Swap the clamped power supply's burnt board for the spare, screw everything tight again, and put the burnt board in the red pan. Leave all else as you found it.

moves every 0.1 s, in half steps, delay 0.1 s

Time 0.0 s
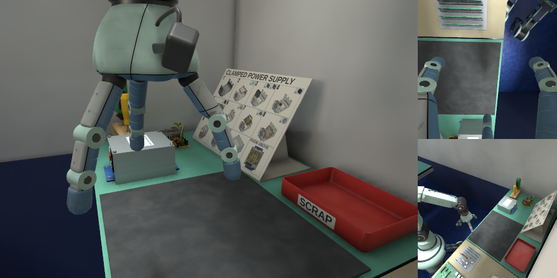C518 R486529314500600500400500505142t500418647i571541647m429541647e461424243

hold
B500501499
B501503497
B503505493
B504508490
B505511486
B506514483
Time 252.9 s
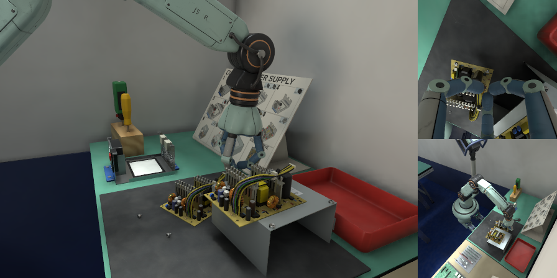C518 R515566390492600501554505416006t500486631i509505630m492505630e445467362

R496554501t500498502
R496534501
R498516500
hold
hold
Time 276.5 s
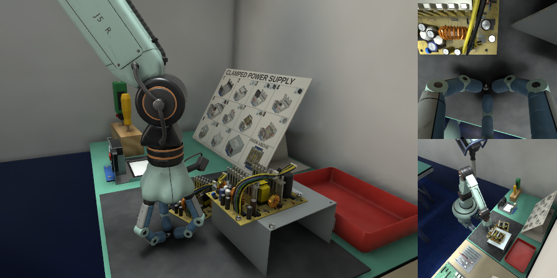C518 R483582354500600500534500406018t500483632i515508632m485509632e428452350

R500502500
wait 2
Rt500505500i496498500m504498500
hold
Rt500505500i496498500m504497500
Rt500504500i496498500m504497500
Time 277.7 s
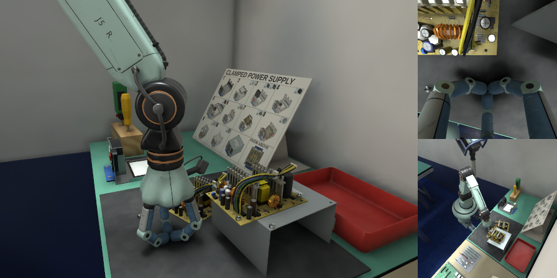C518 R483583353500600500534500406004t500491633i509505633m491505633e428453350

Rt500505495i491495492m509495492
R500498500i492496493
R498490500i493496495
R500480500
R500470500
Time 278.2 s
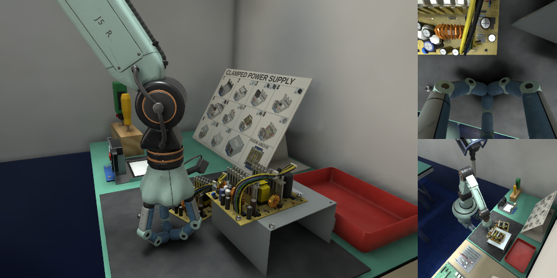C518 R483582353500600500534500406002t500492631i508504631m492505632e428452350

R500452500i493497495m508495494
R500426500
R500408500
R500398500
R504398501
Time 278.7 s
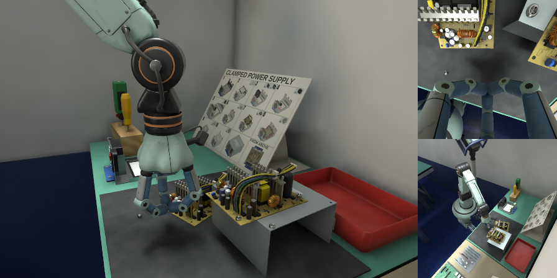C518 R483566353501600500534500406002t500492631i508504631m492505632e416447349

R508398500
R529412499500506502500
R564442499500514502500
R593468499500520502500
R603490498500522500500
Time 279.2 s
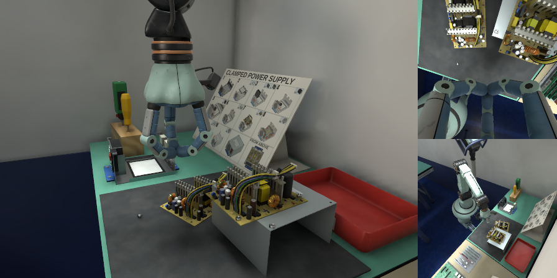C518 R490541353500600500530500405002t500492631i508504631m492505632e410445348

R606500496500522500500
R608502497500524500500
R608504497500524498500
R606504496500522498500
R606502496500522498500
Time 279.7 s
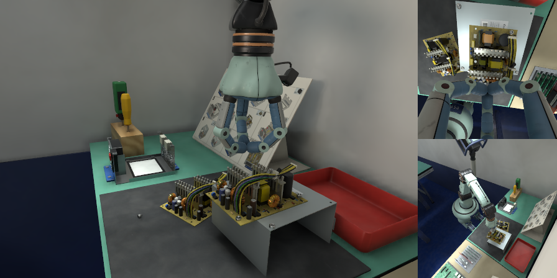C518 R519539353499600500508500400002t500492631i508504631m492505632e435456349

R610502497500524498500
R603506498499522498500
R597512498499520498500
R574534499500516498500
R542566498500508498500
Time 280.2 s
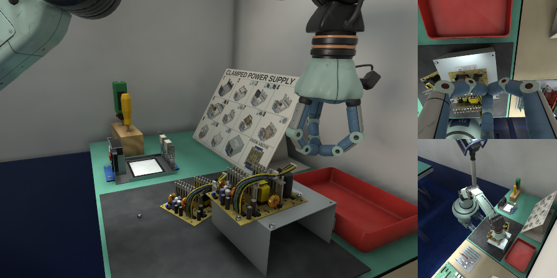C518 R547540352499600500487499401002t500492631i508504631m492505632e461481347

R517574498500504498500t500504498i492498495m508495493
R504560501
R500540502
R500516500
R500502500
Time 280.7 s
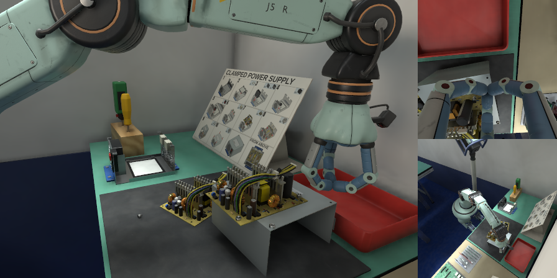C518 R552556352500600500483500401002t500492631i508504631m492504632e466489347

hold
hold
R500518500
R500534498
R500532498
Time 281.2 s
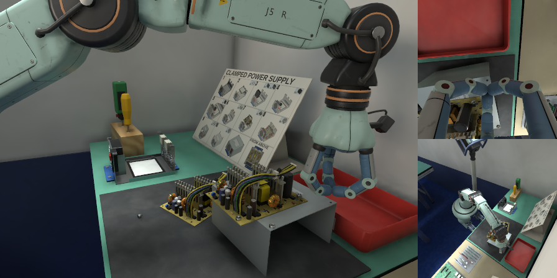C518 R552559352500600500483500401002t500492631i508504631m492504632e466489347

R500518500
R500508500
hold
hold
Rt500502499i496499498m504497497
Rt500500501i499500500m501500500
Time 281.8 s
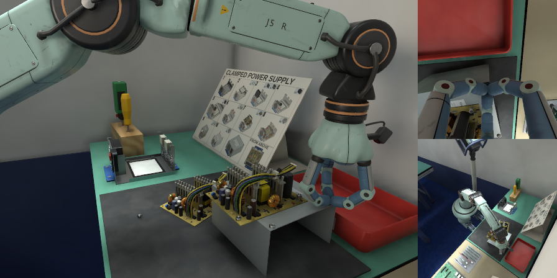C518 R552562352500600500483500401002t500492631i507504631m492504632e466489347

Rt500498500i502501500m498501500
Rt500497500i503502500m497502500
hold
Rt500498500
hold
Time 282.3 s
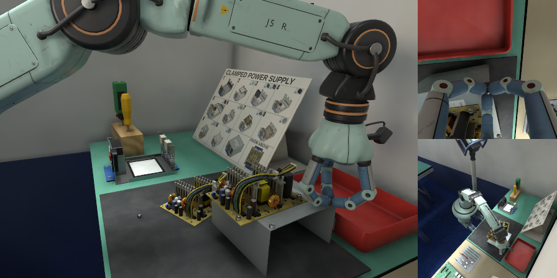C518 R552562352500600500483500401007t500489631i510506632m489506631e466489347

Rt500498500
R502500500
R504500501
R505500503
R505498503t500501500
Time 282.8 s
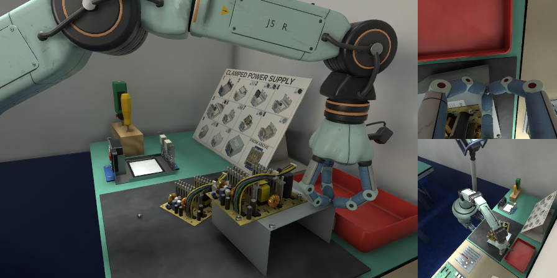C518 R553562352500600500483500401009t500487631i511506632m489506631e467490347

R504496501
R504490501t500500501i501500500
R502482500t500499501i501500501
R500474500m500501501
R500474500i501501501
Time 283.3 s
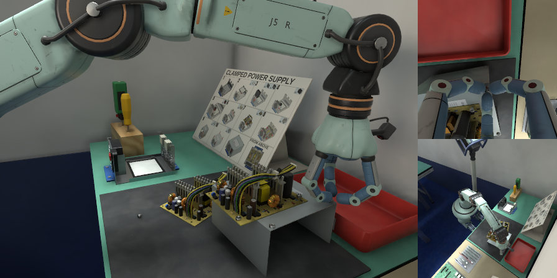C518 R554560352500600500483500401010t500487632i511506632m489506632e467491347

R500484500
R500492500
hold
hold
hold
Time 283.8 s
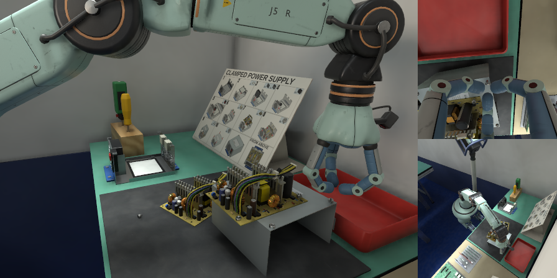C518 R554556352500600500483500401011t500487632i512507633m488507633e467491347

R499506498t500496500i503502500m496502500
R497512497
hold
hold
R500500500
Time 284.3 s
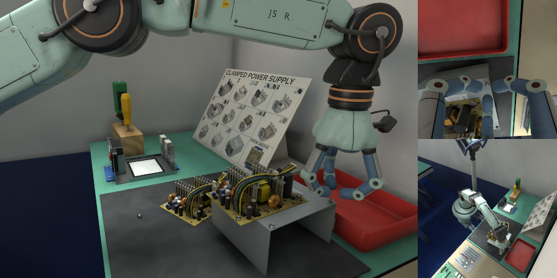C518 R553557352500600500483500401019t500483632i515509633m485509633e467490347

hold
R500502500
R498512500
R498524500
R500522500
R500516500
hold
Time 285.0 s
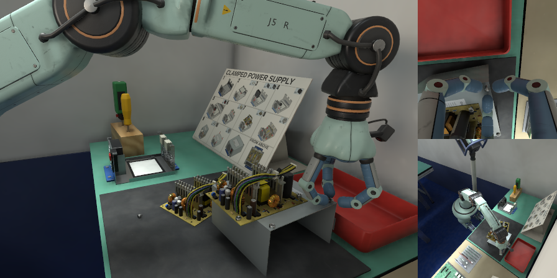C518 R553562352500600500483500401019t500483632i515509633m485509633e467490347

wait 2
Rt500505500i496497500m504497500
hold
Ri496497500
Rt500504500i495497499m504498500
Rt500504501i495498500m504498501
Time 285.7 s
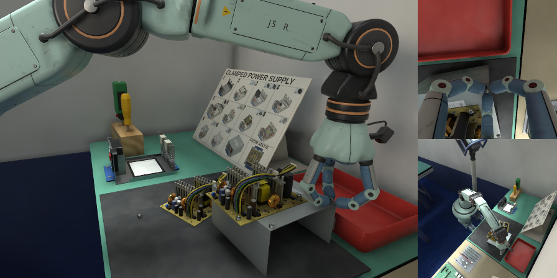C518 R553562352500600500483500401010t500487632i512506633m488507632e467490347

Rt500504500i495498500m504498500
Rt500504500i500500499m504498500
R500502500t500501498i496497496m503498497
Rt500503497i493495494m506497495
Rt500505495i490494492m508495492
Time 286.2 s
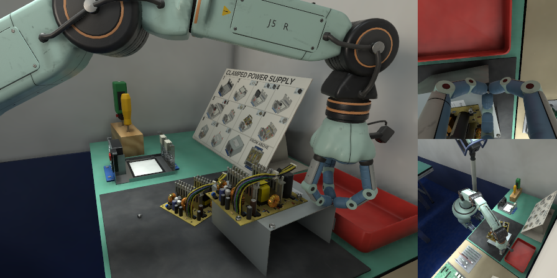C518 R553562352500600500483500401004t500491633i509506633m491505633e467490347

R500498500t500504498i495497497m505497496
R500492500t500503498
R500488500i496499498
R500486500
R498482500
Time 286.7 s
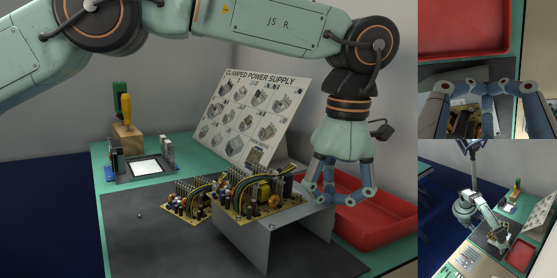C518 R553561352500600500483500401002t500491632i507504631m491505632e467490347

R496476501
R496480501
R498490501m506496495
hold
hold
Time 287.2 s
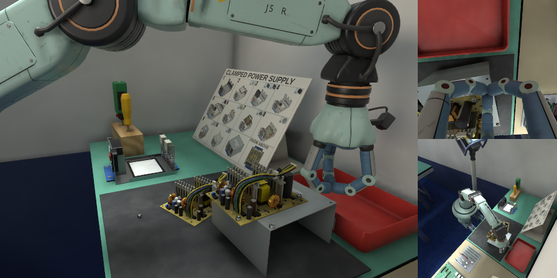C518 R552556352500600500483500401002t500491632i507504631m491505632e466488347

R500518500
R500534500
R500532500i497499499
R500518500
R500508500
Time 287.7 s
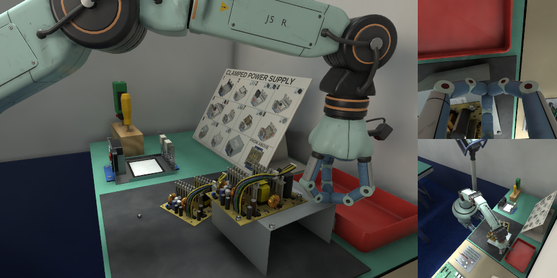C518 R552561352500600500483500401002t500491632i507504631m491505632e466489347

hold
hold
Rt500502499i498499499m503498498
Rt500500501i499500500m501500500
Rt500498500i502501500m498501500
Rt500496500i503502500m497502500
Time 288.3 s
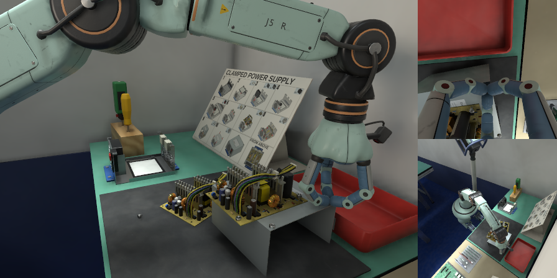C518 R552562352500600500483500401002t500491632i507504632m491505632e466489347

hold
hold
Rm498501501
hold
R502500500m498501501
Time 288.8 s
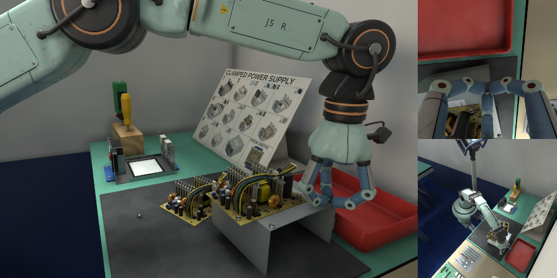C518 R552562352500600500483500401008t500488631i510506632m489506632e466489347

R504500501
R506500501
R508500502
R505496503
R503490503
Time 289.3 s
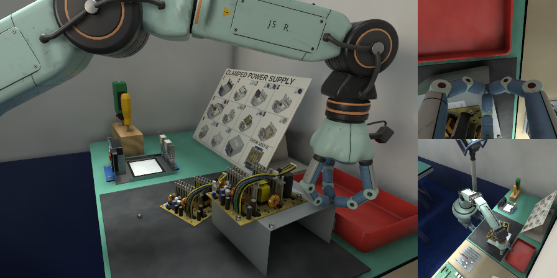C518 R553562352500600500483500401010t500487632i510506632m487507632e467491347

R500482500i501501500m501500500
R500474498
R500474500
R500484500t500499501i501501501
R500492500
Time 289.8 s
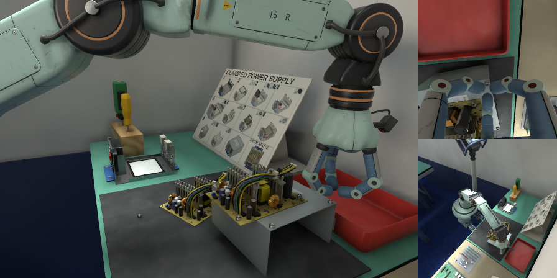C518 R554557352500600500483500401010t500487632i511507632m488507632e467491347

hold
hold
R500480500t500496500i504502500m497502500
R500458502500498500500
R493438511
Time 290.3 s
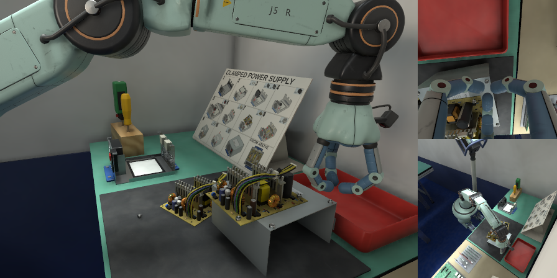C518 R554554352500600500483500401012t500486633i512507633m488507632e467491347

R484428525500496500500
R470446550500490500500
R456472572500486502500
R450490581500486502500
R449498584500486500500
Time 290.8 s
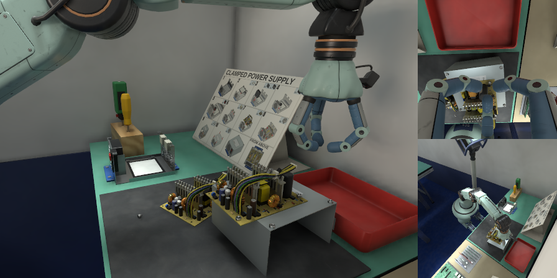C518 R548540363500600500490500400019t500482633i515509633m485509632e462483352

R450510583500486500500
R453526575500486500500
R469552552
R483570529502496500500
R493568511
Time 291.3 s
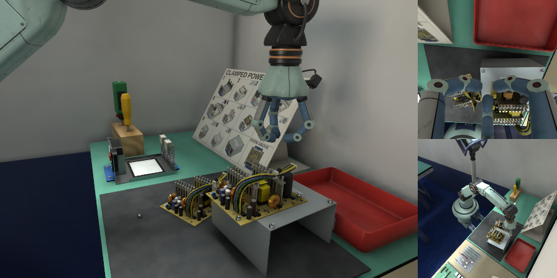C518 R535546382501600499502499400019t500482633i515509633m485509632e452473360

R500548502
R500522500
hold
R500500500
hold
